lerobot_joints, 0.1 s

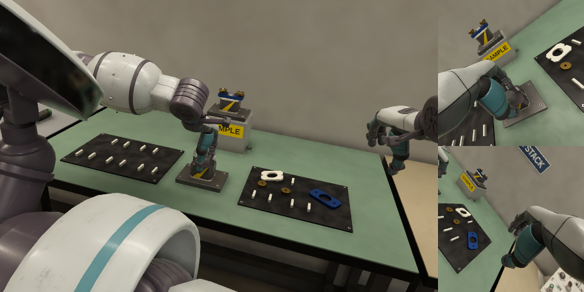R joints -6 89 62 114 85 -51 -3, 702 -501 1087, 42 -9 -90, 83 43 35, 68, tips 21 14 153, 34 102 155, 9 102 155. L joints 138 28 -97 112 63 -85 91, 729 -41 926, -1 1 -100, -100 -8 1, 52, tips 22 -21 153, 30 -92 155, 5 -93 155. Torso joints 288. Base. Camera -98 -341 1412, 86 27 -44, 34 -94 9
{"right_j1.pos": -5.6, "right_j2.pos": 89.1, "right_j3.pos": 62.2, "right_j4.pos": 113.8, "right_j5.pos": 85.0, "right_j6.pos": -51.1, "right_j7.pos": -2.7, "right_grip.pos": 57, "right_thumb_x.pos": 21.2, "right_thumb_y.pos": 13.6, "right_thumb_z.pos": 153.2, "right_index_x.pos": 33.8, "right_index_y.pos": 101.8, "right_index_z.pos": 154.6, "right_middle_x.pos": 9.4, "right_middle_y.pos": 102.3, "right_middle_z.pos": 154.7, "left_j1.pos": 138.1, "left_j2.pos": 27.6, "left_j3.pos": -97.1, "left_j4.pos": 112.2, "left_j5.pos": 62.8, "left_j6.pos": -85.2, "left_j7.pos": 91.4, "left_grip.pos": 44, "left_thumb_x.pos": 21.7, "left_thumb_y.pos": -20.5, "left_thumb_z.pos": 153.4, "left_index_x.pos": 29.5, "left_index_y.pos": -92.3, "left_index_z.pos": 154.9, "left_middle_x.pos": 5.2, "left_middle_y.pos": -93.2, "left_middle_z.pos": 154.9, "t1.pos": 287.8, "forward.pos": 0.0, "left.pos": 0.0, "turn_left.pos": 0.0}

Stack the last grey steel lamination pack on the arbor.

{"right_j1.pos": -6.3, "right_j2.pos": 89.6, "right_j3.pos": 61.6, "right_j4.pos": 113.7, "right_j5.pos": 85.0, "right_j6.pos": -50.1, "right_j7.pos": -1.3, "right_grip.pos": 58, "right_thumb_x.pos": 21.1, "right_thumb_y.pos": 13.8, "right_thumb_z.pos": 153.2, "right_index_x.pos": 33.8, "right_index_y.pos": 102.0, "right_index_z.pos": 154.6, "right_middle_x.pos": 9.4, "right_middle_y.pos": 102.4, "right_middle_z.pos": 154.7, "left_j1.pos": 137.9, "left_j2.pos": 27.6, "left_j3.pos": -97.2, "left_j4.pos": 112.2, "left_j5.pos": 62.7, "left_j6.pos": -85.1, "left_j7.pos": 91.4, "left_grip.pos": 31, "left_thumb_x.pos": 21.9, "left_thumb_y.pos": -29.3, "left_thumb_z.pos": 152.5, "left_index_x.pos": 29.4, "left_index_y.pos": -85.9, "left_index_z.pos": 154.1, "left_middle_x.pos": 5.2, "left_middle_y.pos": -91.1, "left_middle_z.pos": 153.8, "t1.pos": 289.5, "forward.pos": 0.0, "left.pos": 0.1, "turn_left.pos": 0.0}
